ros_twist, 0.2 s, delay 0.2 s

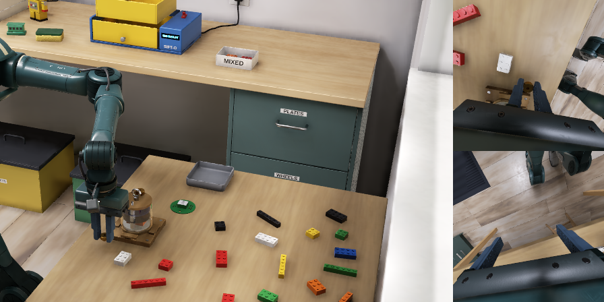R 341 -239 165, 0 0 -100, 0 100 0, 110. L 509 55 43, 0 1 -100, -99 -16 0, 21. Base. Camera 1274 -1007 946, -36 81 -46, 90 43 5

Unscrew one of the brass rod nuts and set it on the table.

right_twist: {linear: {x: 0.000, y: 0.000, z: 0.000}, angular: {x: 0.00, y: 0.00, z: 0.00}}
right_gripper: {position: 0.110}
left_twist: {linear: {x: 0.000, y: 0.000, z: -0.031}, angular: {x: 0.01, y: 0.00, z: -0.05}}
left_gripper: {position: 0.000}
cmd_vel: {linear: {x: 0.000, y: 0.000}, angular: {z: 0.00}}
